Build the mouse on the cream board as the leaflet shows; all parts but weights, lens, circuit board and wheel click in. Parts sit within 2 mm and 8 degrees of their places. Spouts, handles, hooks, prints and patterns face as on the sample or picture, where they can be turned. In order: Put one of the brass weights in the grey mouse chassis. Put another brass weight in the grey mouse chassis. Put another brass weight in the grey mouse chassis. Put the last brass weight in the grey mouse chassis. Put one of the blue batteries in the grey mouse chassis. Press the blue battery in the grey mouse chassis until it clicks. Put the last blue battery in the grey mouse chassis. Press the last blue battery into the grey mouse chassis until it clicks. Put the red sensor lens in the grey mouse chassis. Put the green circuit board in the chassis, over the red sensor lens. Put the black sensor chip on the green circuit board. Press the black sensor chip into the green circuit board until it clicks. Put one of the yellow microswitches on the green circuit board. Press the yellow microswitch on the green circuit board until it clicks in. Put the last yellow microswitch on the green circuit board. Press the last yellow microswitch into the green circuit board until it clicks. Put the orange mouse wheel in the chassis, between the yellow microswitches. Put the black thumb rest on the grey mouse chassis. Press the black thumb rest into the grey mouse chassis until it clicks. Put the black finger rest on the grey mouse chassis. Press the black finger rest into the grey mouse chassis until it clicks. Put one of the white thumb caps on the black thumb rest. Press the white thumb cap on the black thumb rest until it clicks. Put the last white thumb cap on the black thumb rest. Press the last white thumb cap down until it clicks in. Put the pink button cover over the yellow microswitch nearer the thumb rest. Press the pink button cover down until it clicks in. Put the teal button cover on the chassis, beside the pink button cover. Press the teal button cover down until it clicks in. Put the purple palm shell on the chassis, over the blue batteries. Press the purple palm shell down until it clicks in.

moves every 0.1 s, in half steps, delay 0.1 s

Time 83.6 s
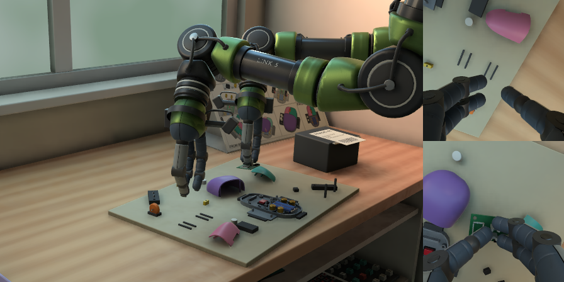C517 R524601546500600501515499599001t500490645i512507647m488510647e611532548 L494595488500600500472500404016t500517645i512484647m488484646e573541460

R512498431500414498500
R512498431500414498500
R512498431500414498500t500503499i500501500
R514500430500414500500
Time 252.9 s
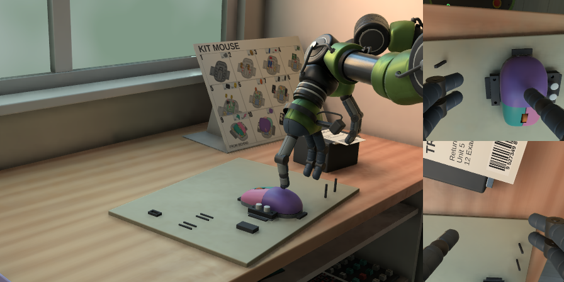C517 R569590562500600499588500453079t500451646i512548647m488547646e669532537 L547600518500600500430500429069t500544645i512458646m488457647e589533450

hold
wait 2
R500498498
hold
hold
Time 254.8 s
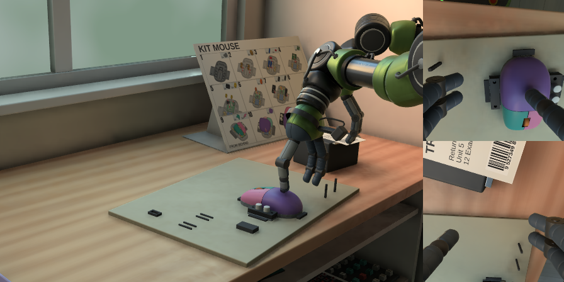C517 R570590562500600500588500453079t500451646i512548647m488548646e669532537 L548603518496600498430496428070t500545644i512458646m488457647e588533451

L500486498t500497503
L500478498
L500478498
Lt500500499
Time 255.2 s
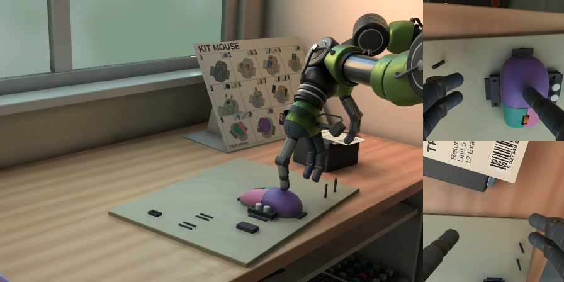C517 R569590562500600500588500453079t500451646i512548647m488548646e669532537 L547601518499600499430499429068t500542647i512458646m488457647e589533450

Lt500501498
hold
hold
L504476496t500505500i500496500m500497500
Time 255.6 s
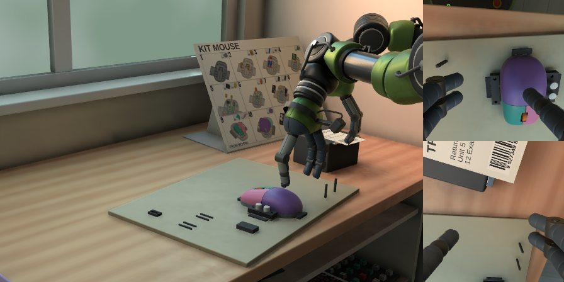C517 R569590562500600500588500453079t500451646i512548647m488548646e669532537 L547600518500600500430500429068t500543646i512458646m488457647e589533450

L507452487t500513500i500487500m500488500
L521438462504500500500
L534440437506500499500
L542446418506500499500
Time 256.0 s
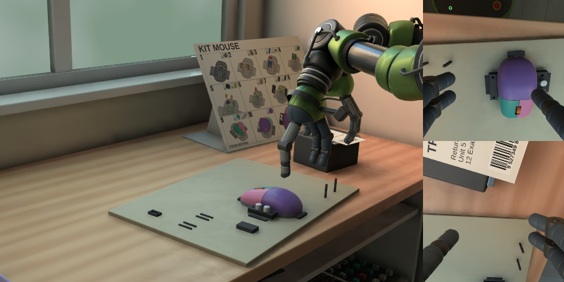C517 R569590562500600500588500453079t500451646i512548647m488548646e669532537 L549592514500600501430501429089t500554646i512447647m488448647e590533447

L542450416506500499500
L537460426504500500500
L529470443504500500500
L517482468
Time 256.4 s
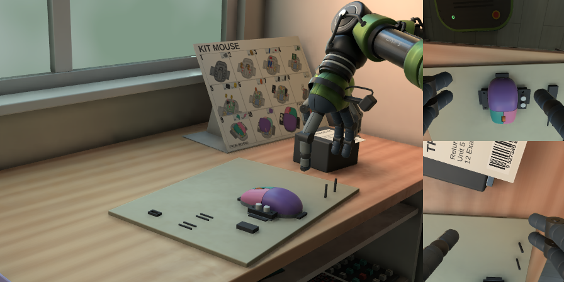C517 R569590562500600500588500453079t500451646i512548647m488548646e669532537 L556584501500600505430504429093t500556645i512445646m488446647e595531430

hold
hold
hold
hold
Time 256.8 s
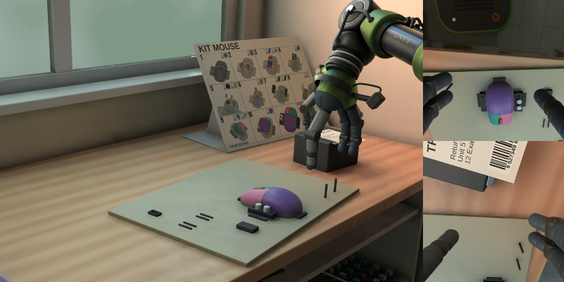C517 R569590562500600500588500453079t500451646i512548647m488548646e669532537 L558582498500600506430504429093t500556645i512445646m488446647e597529426

L502500498
hold
hold
hold
hold
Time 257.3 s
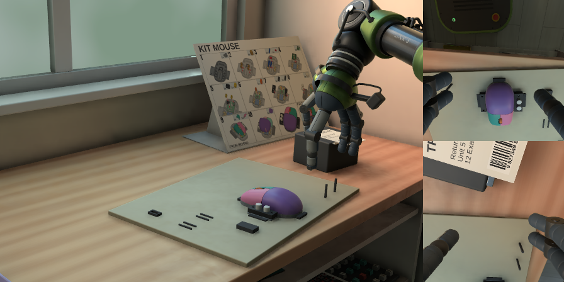C517 R569590562500600500588500453079t500451646i512548647m488548646e669532537 L558582498500600506430504429093t500556645i512445646m488446647e597529426

hold
hold
hold
hold
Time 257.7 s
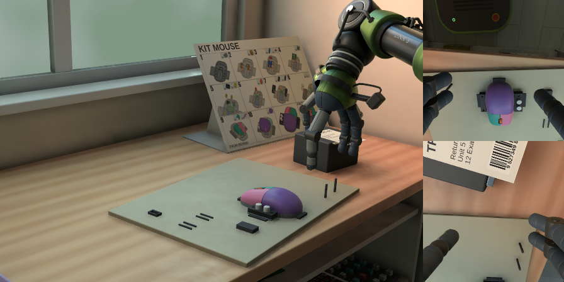C517 R569590562500600500588500453079t500451646i512548647m488548646e669532537 L558582498500600506430504429093t500556645i512445646m488446647e597529426

hold
hold
hold
hold
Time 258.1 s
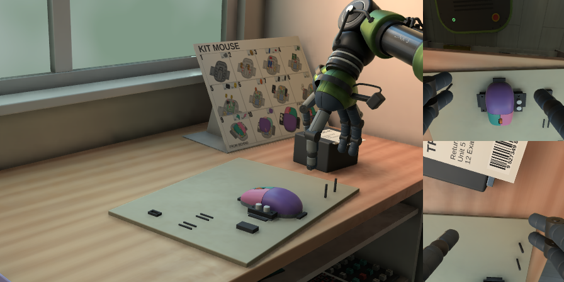C517 R569590562500600500588500453079t500451646i512548647m488548646e669532537 L558582498500600506430504429093t500556645i512445646m488446647e597529426

done
